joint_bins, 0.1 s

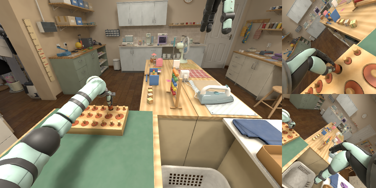R joints 156 58 -94 81 -106 112 -162, 464 -99 508, 0 0 -100, 100 0 0, 81, tips 13 -10 103, 18 89 104, 3 90 105. L joints 76 38 -28 50 64 -84 45, 738 287 102, 0 0 -100, -99 -10 0, 2, tips 13 -33 104, 20 -46 105, 6 -49 105. Torso joints 206. Base. Head 7 20. Camera 180 12 512, 86 12 -50, 13 -99 -2

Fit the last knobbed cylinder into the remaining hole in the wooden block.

128 128 128 128 128 128 128 255 128 128 128 128 128 128 128 128 128 126 128 128 128 127 130 127 0 128 128 128 128 128 128 128 128 128 128 128 128 128 128 128
